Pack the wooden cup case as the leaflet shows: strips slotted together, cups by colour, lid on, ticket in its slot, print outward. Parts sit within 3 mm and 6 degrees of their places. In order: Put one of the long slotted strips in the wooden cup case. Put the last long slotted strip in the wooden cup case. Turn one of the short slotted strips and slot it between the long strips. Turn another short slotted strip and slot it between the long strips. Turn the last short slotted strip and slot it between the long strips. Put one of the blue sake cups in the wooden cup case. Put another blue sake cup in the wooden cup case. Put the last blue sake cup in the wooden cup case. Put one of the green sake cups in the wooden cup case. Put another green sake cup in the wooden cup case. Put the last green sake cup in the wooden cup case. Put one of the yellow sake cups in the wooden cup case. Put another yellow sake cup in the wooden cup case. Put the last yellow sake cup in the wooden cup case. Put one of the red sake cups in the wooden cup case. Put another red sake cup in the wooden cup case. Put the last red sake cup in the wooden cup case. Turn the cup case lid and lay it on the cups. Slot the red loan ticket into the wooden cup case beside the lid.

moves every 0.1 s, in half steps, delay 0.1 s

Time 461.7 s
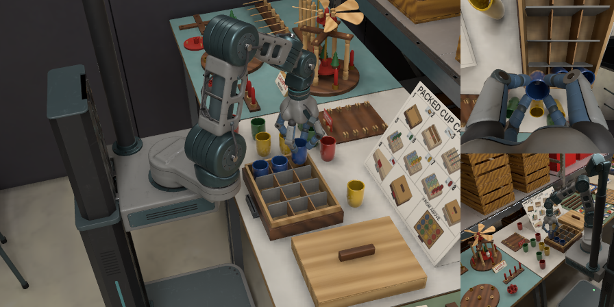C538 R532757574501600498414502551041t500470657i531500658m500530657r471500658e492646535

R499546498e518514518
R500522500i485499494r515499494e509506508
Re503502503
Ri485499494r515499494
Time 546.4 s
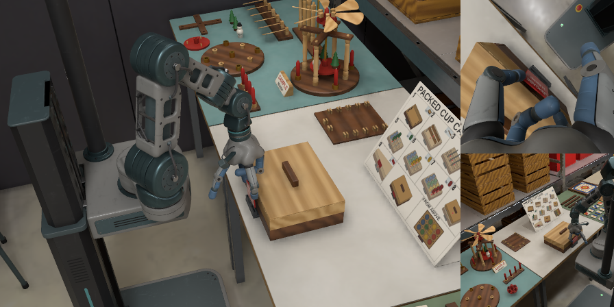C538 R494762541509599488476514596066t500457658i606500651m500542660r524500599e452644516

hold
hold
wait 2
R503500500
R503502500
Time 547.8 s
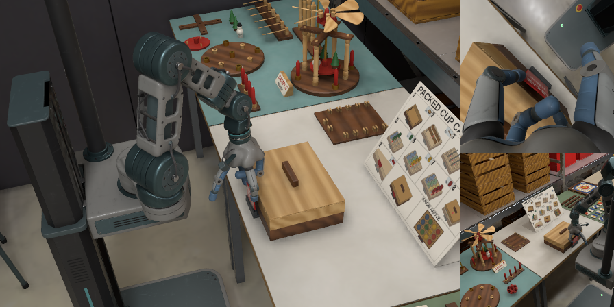C538 R494762541509599488476514596066t500457658i606500651m500542660r524500599e453644516

hold
R500506500
R500510500
hold
R500502500
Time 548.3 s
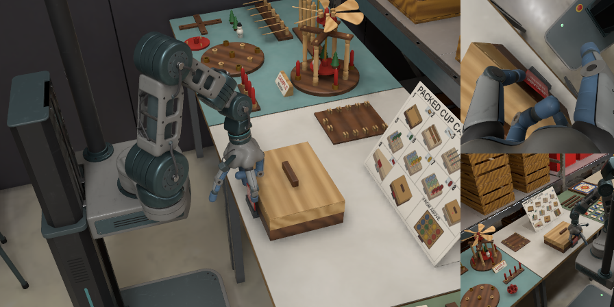C538 R494763541509599488476514596066t500457658i606500651m500542660r524500599e454644517

hold
hold
R498500504502498499500
R498502507504498499500
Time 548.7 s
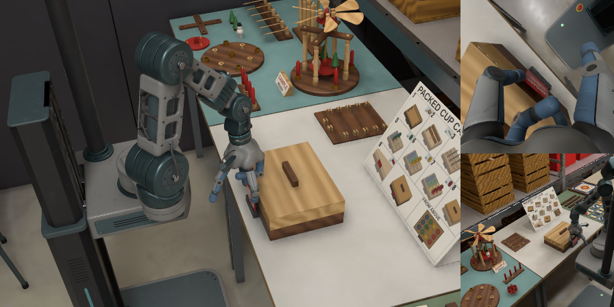C538 R494764541510599489475513596066t500457658i606500651m500542660r524500599e453644517

R498502504508500501500
R500502500511500501500
R502504496513500502500
R500504494514500504500
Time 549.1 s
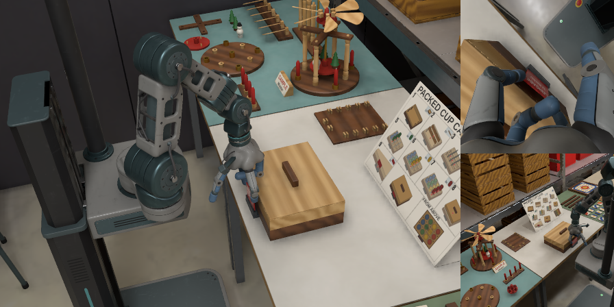C538 R494764542510599495475508597066t500457658i606500651m500542660r524500599e453644515

R502506493511500504500e490504488
R502506493510500502500
R500512497
R502518499503500500500
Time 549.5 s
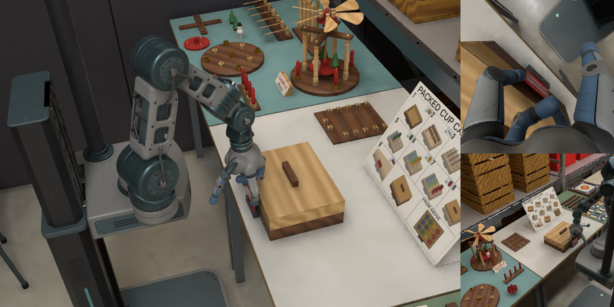C538 R494766541507600502475500597066t500457658i606500651m500542660r524500599e452645513

R500514500
hold
R500500500
hold
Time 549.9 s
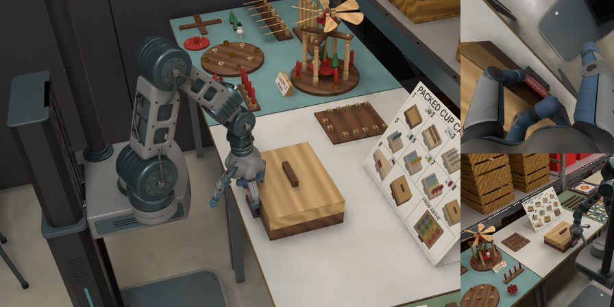C538 R494768541507600503475499597066t500457658i606500651m500542660r524500599e453645514

hold
Rt500489500m500507500
hold
Rt500489500m500508500
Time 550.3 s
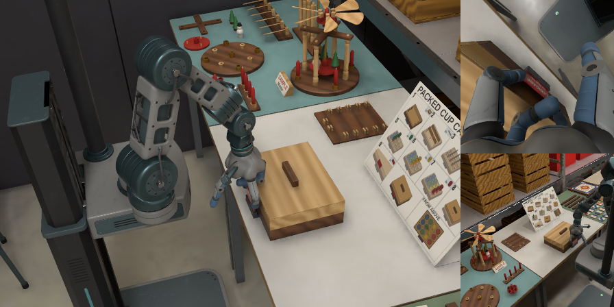C538 R494768541507600503475499597073t500453658i606500651m500544660r524500599e453645514

Rm500505499
Rt500501500m500504499
hold
Rm500501499
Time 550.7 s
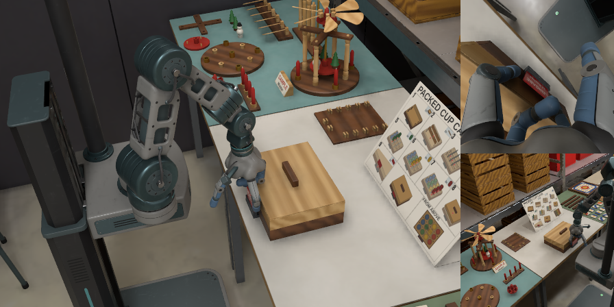C538 R494768541507600503475499597085t500447658i606500651m500552659r524500599e453645514

Rm500500499
Rt500501500m500500499
Rm500500499
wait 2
R499482498
R496460498
R495438497
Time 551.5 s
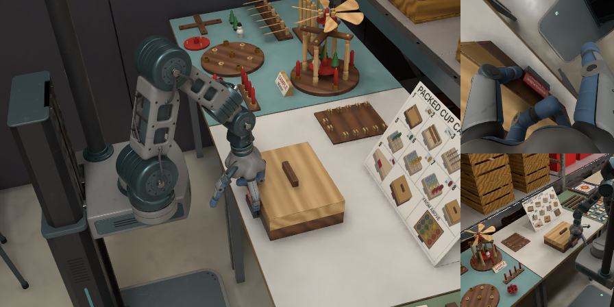C538 R494765541507600503475499597084t500448658i606500651m500551658r524500599e450644512

R496426498
R496432498
R496448498
R497472500
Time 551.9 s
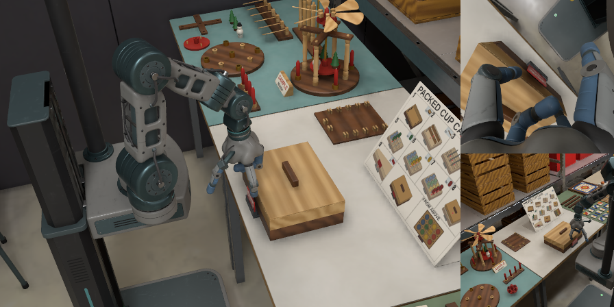C538 R493751540508600503475499597084t500448658i606500651m500551658r524500599e440642505

hold
hold
hold
hold
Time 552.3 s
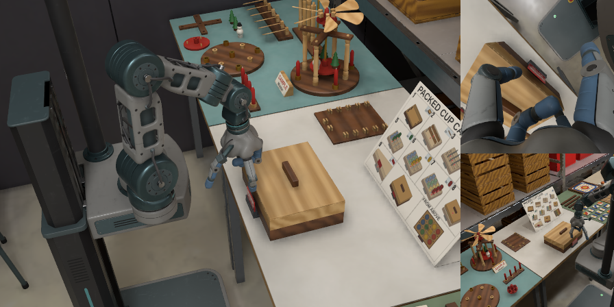C538 R493749540507600503475499597084t500448658i606500651m500551658r524500599e440642505

R500482500500500503500t500486500i464500508m500514500r468500543
R501460502498500504500t500474500i473500507m500526500r406500559
R503440500498500507500t500466500i488500504m500536500r396500553
R503432500495500510500t500471500i509500500m500526501r414500525
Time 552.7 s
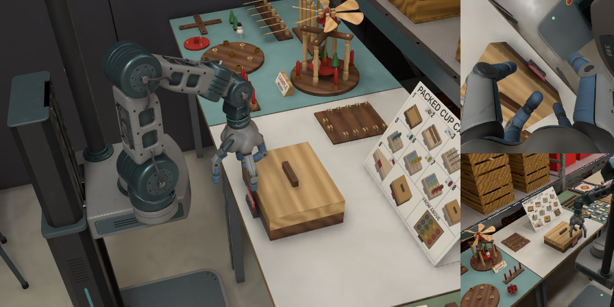C538 R493742540505600502475499597130t500424658i582500658m500573659r459500658e438642503

R500438500497500508500t500483499m500520499r452500501
R500452500498500507500t500493499r475500496
R500472500r487500496
Rt500499500
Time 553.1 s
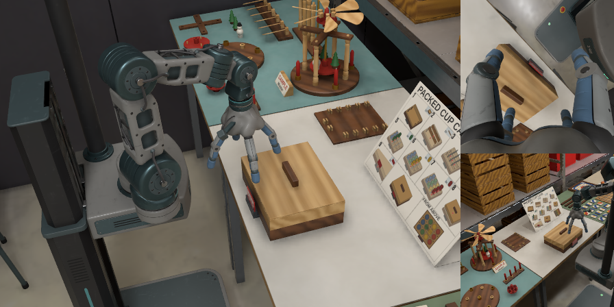C538 R493732540500600500475500597161t500407658i594500658m500593658r409500659e437642502

hold
hold
hold
hold
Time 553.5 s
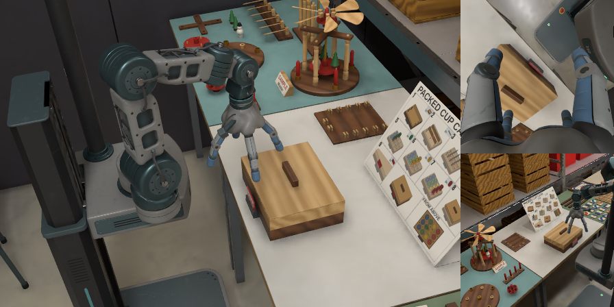C538 R493732540500600500475500597161t500407658i594500658m500594657r406500657e437642502

hold
hold
hold
hold
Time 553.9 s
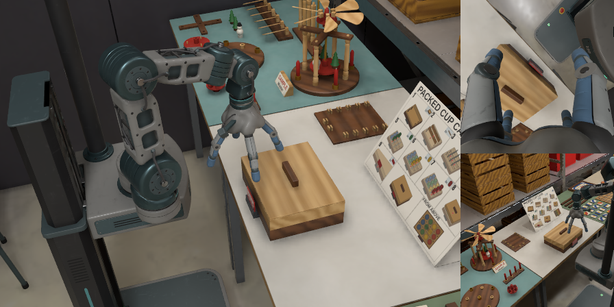C538 R493732540500600500475500597161t500407658i594500658m500594657r406500657e437642502

done
